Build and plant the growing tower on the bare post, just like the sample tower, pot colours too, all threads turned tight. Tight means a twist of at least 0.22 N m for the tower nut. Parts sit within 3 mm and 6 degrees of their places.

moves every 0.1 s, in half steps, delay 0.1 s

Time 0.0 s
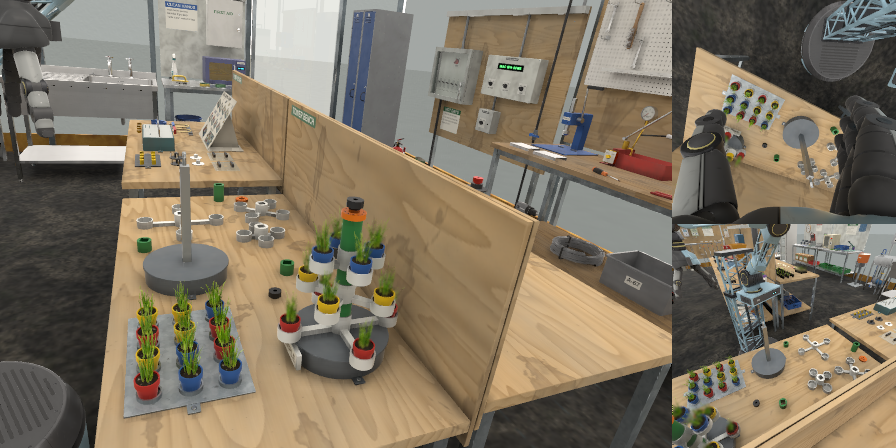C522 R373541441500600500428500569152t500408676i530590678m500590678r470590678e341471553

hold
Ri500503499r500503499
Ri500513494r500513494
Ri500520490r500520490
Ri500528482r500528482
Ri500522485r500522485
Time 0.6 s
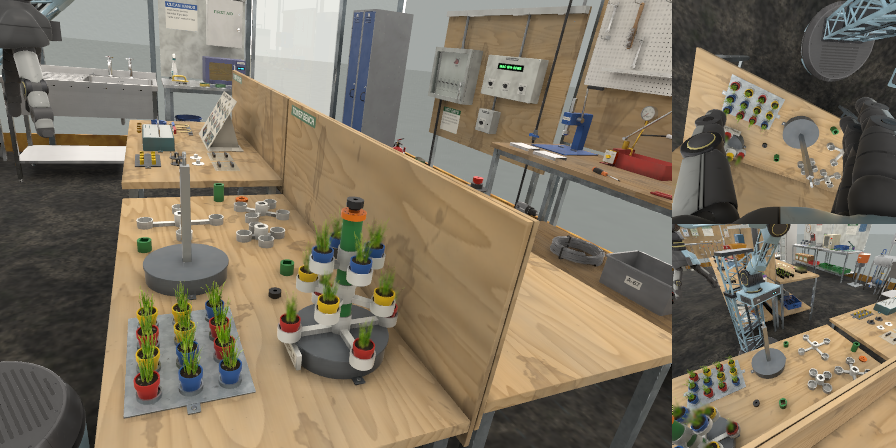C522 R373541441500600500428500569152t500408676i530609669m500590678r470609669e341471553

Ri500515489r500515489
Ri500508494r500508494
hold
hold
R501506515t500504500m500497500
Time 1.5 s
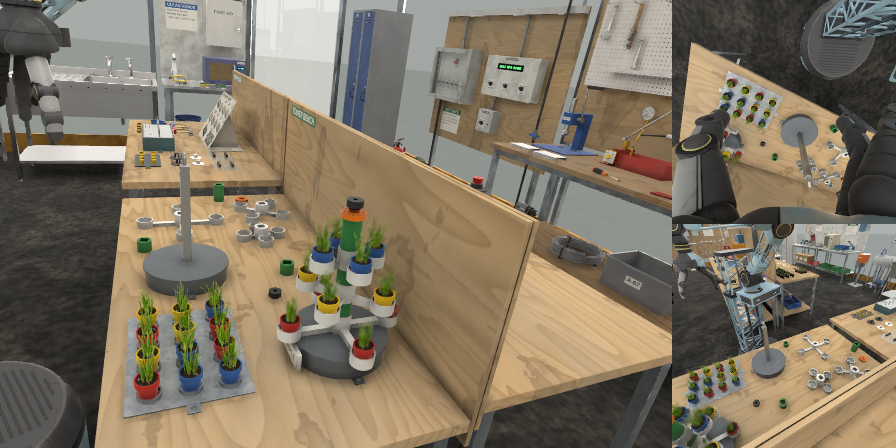C522 R374544449500600500428500569146t500414676i530625657m500583679r470625657e339474560

R509550621504488498500t500508499m500490499
R507550622505480497500t500507499m500490499
R505548622507472496500t500506500m500489500
R502546621509466495500t500507500m500489500e421508560
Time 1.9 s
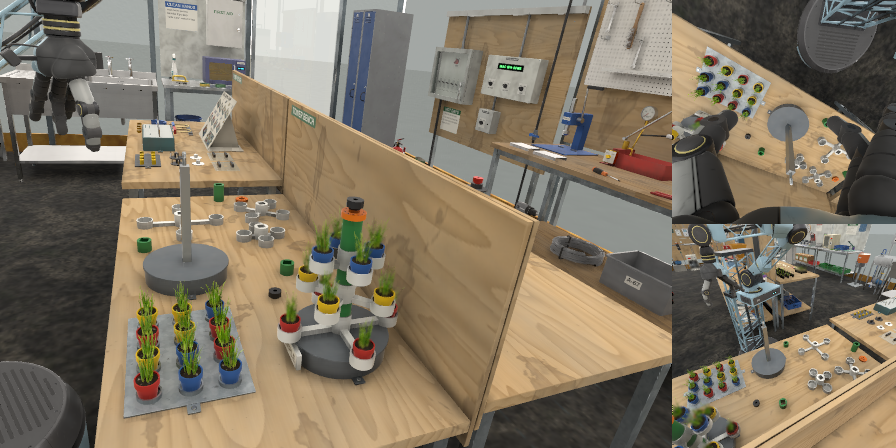C522 R376555474501600501423500564122t500425676i530625657m500570678r470625657e327481579

R501544619511460494500t500507500m500488500e420500546
R501542619513454495500t500508500m500488500e420490533
R499542615515450494500t500509500m500488500e424480519
R500540613516448496500t500509500m500488500
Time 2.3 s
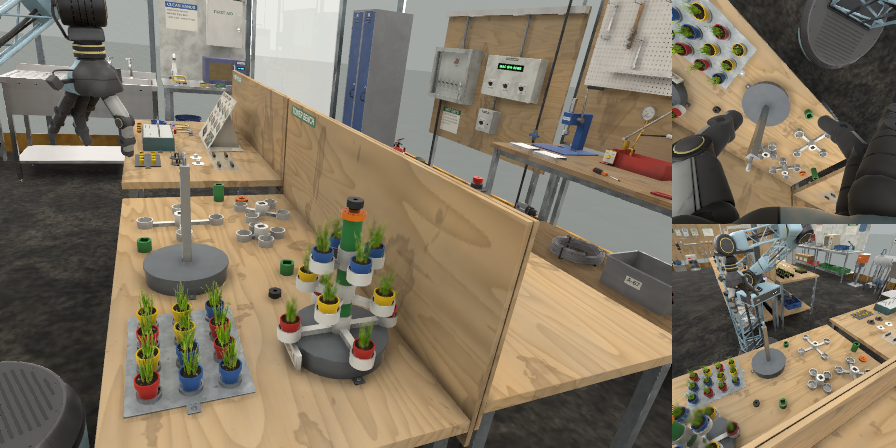C522 R376566503503599510406500535098t500433676i530625657m500555678r470625657e306481591

R500540613517444498500t500509500m500489500
R501540614517442498500t500509500m500495500
R503540614518442500500t500509500m500496500
R505542613517442502500t500509500e487482489
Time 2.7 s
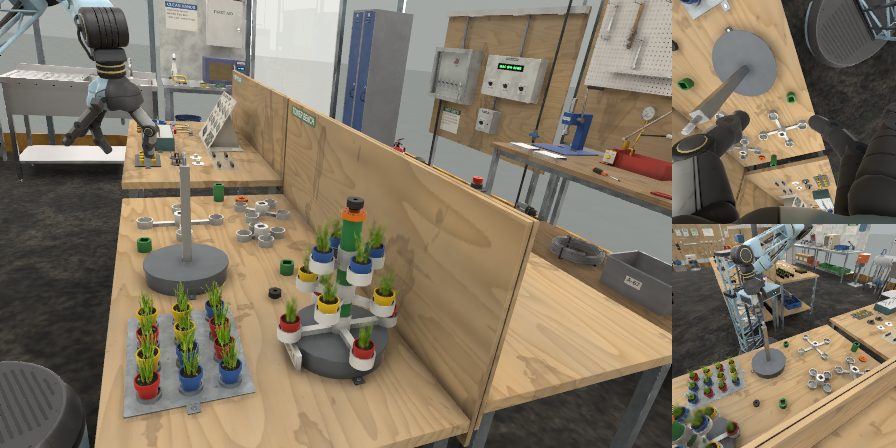C522 R376575528498598521400500494078t500443676i530625657m500544678r470625657e296476590

R508542611518442504500t500510500e502490490
R509544613518442504500t500500499e512498494
R507544613517444507500t500507499i500498502m500487498r500498502e520506499
R507544613515446508500t500501500i500499500m500499500r500499500e525514505
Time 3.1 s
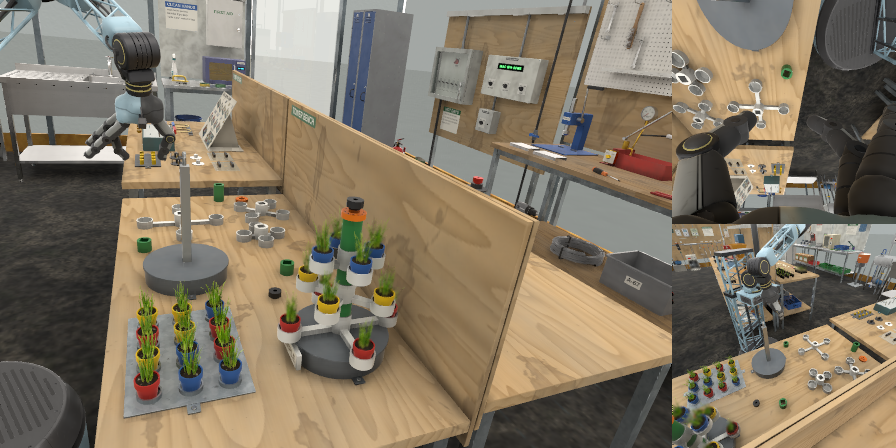C522 R377583549486595528409499458069t500450676i530625657m500542678r470625657e296475590

R510546614514446509500t500505500e529524512
R510548614514450509500t500504500i500501499m500506501r500501499e531534520
R511552616512452510500i500505496r500505496e531544525
R509554617509456509500t500502500i500505496r500505496e528550528
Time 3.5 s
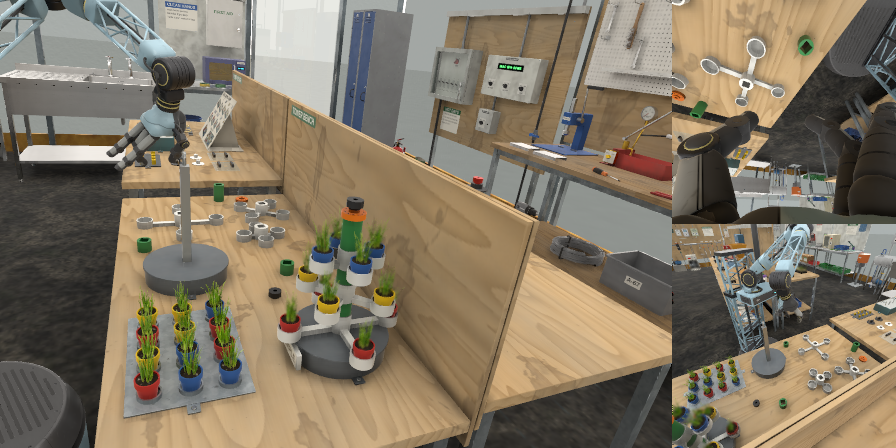C522 R378593573469591527433499426064t500453676i530620661m500540678r470620661e302481593

R509558617506462508500e527556531
R508564615506472508500e524562533
R508570611505480504500e521566532
R508572593504490503500e518562529
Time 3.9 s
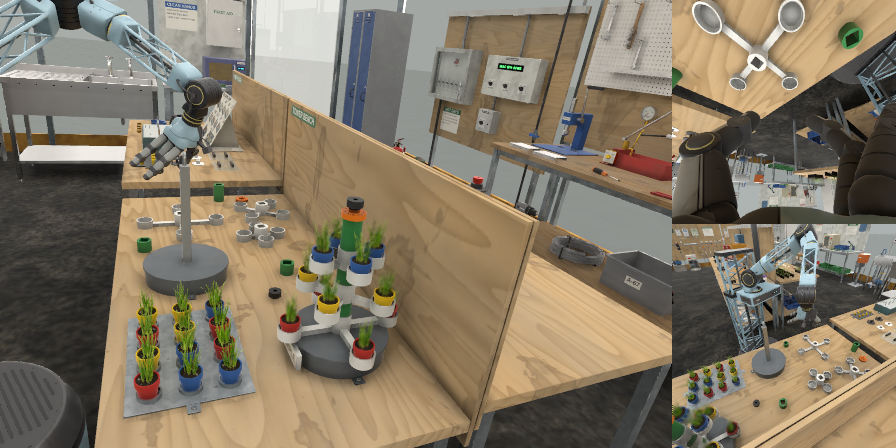C522 R379607601455587520458499409063t500455676i530624658m500541678r470624658e308497601

R507570569e515552524
R505560540e513540516
R505544518e509526509
R505526504e507516505
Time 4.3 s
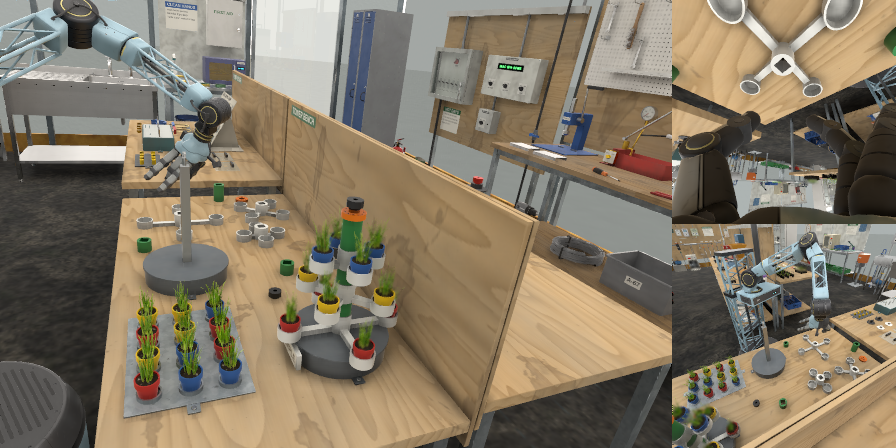C522 R379619613453586518461499408063t500455676i530623658m500541678r470623658e310505605

R504512500502500499500
R502504499
hold
hold
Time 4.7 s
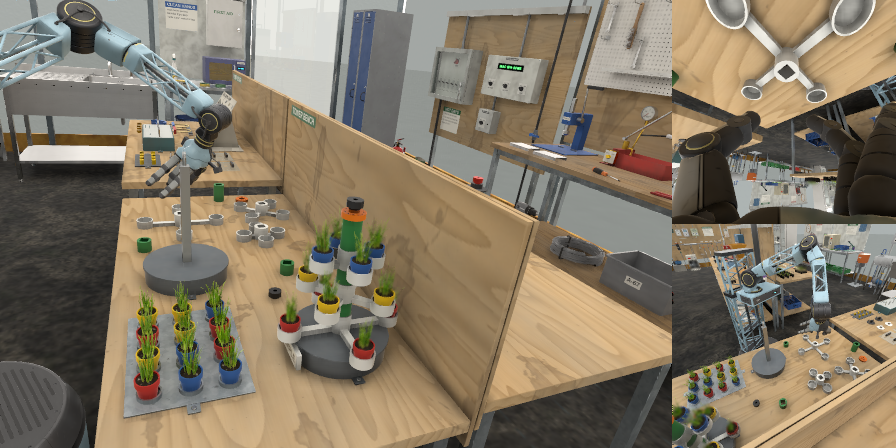C522 R380623614453586519461500408063t500455676i530623658m500541678r470623658e311507606

hold
R500504500e499504498
R500518500e499518498
R499536498e500536500
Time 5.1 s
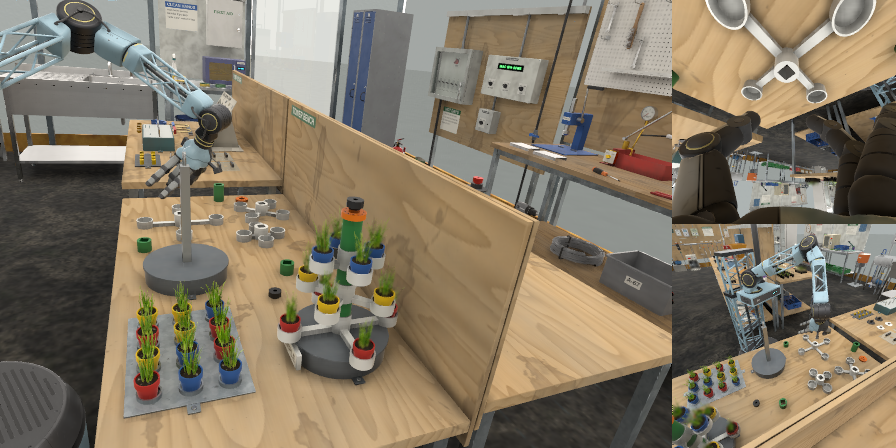C522 R380625614454587519461500408063t500455676i530623658m500541678r470623658e311509606

R502548499e501546502
R500554500e503548501
R500550500e501546502
R500542500e500542500
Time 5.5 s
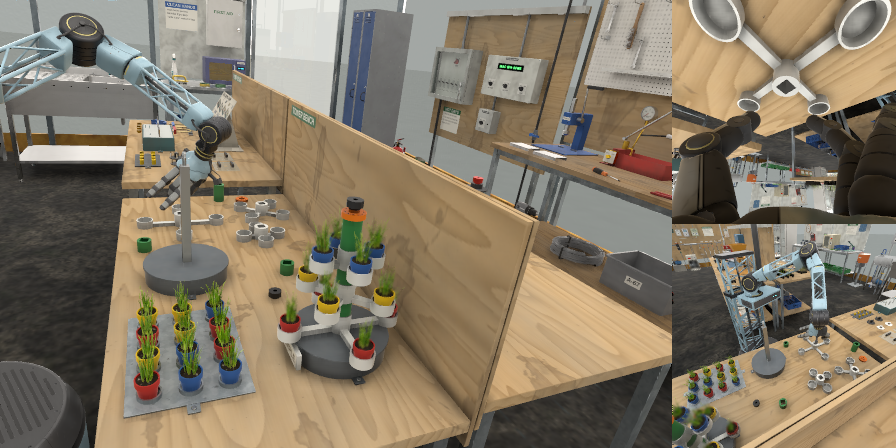C522 R380634614454586519461500408063t500455676i530623658m500541678r470623658e311516606

R500530500e496534497
Re495520498
hold
hold
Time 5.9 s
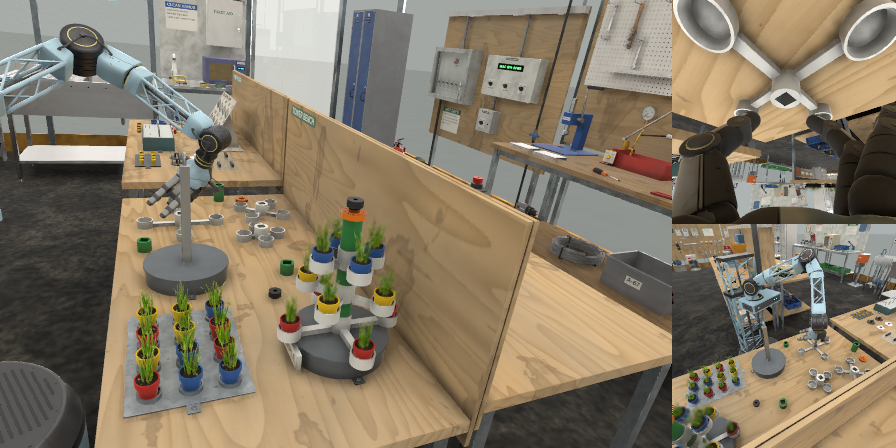C522 R380639614454586519461500408063t500455676i530623658m500541678r470623658e311524606

hold
hold
R501518497
R501534497t500502500m500499500
